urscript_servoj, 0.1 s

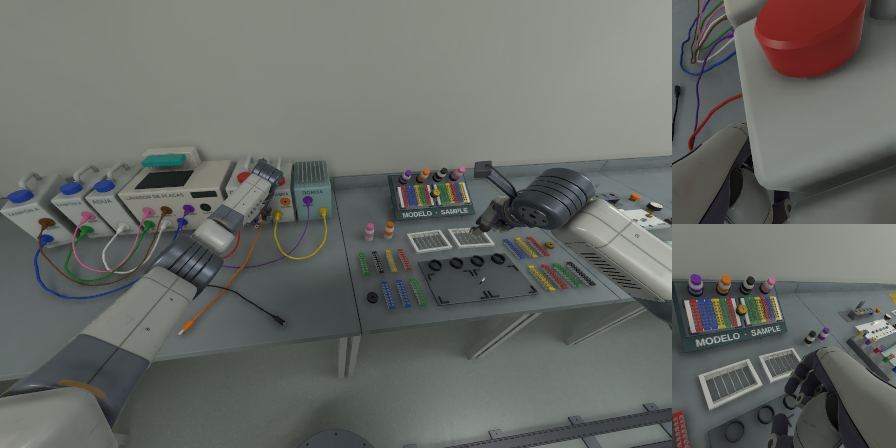R joints 44 66 -33 123 46 -93 87, 528 -342 197, 19 22 -96, 74 -67 0, 13, tips 17 27 106, 17 67 108, 6 44 74, -10 40 66, -21 39 59. L joints 66 11 -45 40 19 -96 123, 733 263 39, 26 -18 -95, 21 -95 24, 0, tips 14 -38 105, 18 -60 109, 6 -45 63, -10 -43 55, -22 -42 50. Torso joints 715. Base. Head 0 43. Camera 130 -1 582, 73 0 -68, 0 -100 0
servoj([0.7661, 1.1434, -0.5723, 2.1465, 0.7972, -1.6203, 1.5207]) # right
rq_move(220) # right
set_thumb([0.017, 0.027, 0.106]) # right
set_index([0.017, 0.067, 0.108]) # right
set_middle([0.006, 0.044, 0.074]) # right
set_ring([-0.010, 0.040, 0.066]) # right
set_little([-0.021, 0.039, 0.059]) # right
servoj([1.1469, 0.1950, -0.7906, 0.6896, 0.3395, -1.6746, 2.1479]) # left
rq_move(255) # left
set_thumb([0.014, -0.038, 0.105]) # left
set_index([0.018, -0.060, 0.109]) # left
set_middle([0.006, -0.045, 0.063]) # left
set_ring([-0.010, -0.043, 0.055]) # left
set_little([-0.022, -0.042, 0.050]) # left
set_torso([0.715])
set_base([0.000, 0.000, 0.0000])
set_head([-0.0003, 0.7496])

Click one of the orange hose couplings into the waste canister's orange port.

servoj([0.7723, 1.1327, -0.5781, 2.1375, 0.7918, -1.6243, 1.5162]) # right
rq_move(218) # right
set_thumb([0.017, 0.027, 0.107]) # right
set_index([0.017, 0.067, 0.107]) # right
set_little([-0.021, 0.040, 0.058]) # right
servoj([1.1767, 0.1701, -0.7846, 0.6077, 0.3395, -1.6350, 2.1256]) # left
rq_move(254) # left
set_thumb([0.022, -0.064, 0.085]) # left
set_index([0.026, -0.029, 0.082]) # left
set_middle([0.007, -0.045, 0.063]) # left
set_ring([-0.010, -0.044, 0.055]) # left
set_little([-0.022, -0.043, 0.051]) # left
